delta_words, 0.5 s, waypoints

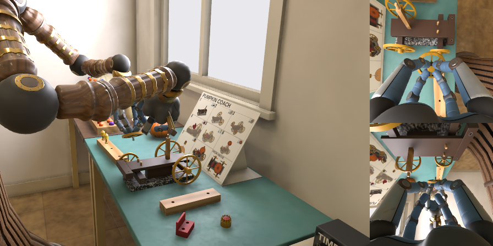R -109 322 1045, -32 71 63, -86 -50 12, 30, tips 0 -25 179, 24 0 179, 0 25 179, -24 0 179. L -200 389 1174, 23 87 -44, -33 -36 -88, 16, tips 0 17 177, 18 1 178, 0 -18 178, -18 0 178. Base. Camera 546, 1 29 96, 100 -3 0

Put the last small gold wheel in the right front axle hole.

R right 1 up 1 near 1t500500500i500500500m500500500r499500499 L right 61 up 30 near 70 tipnear 13 cw 2 tipright 8 close 15t500487493i479500487m499520487r520499488 B500500500
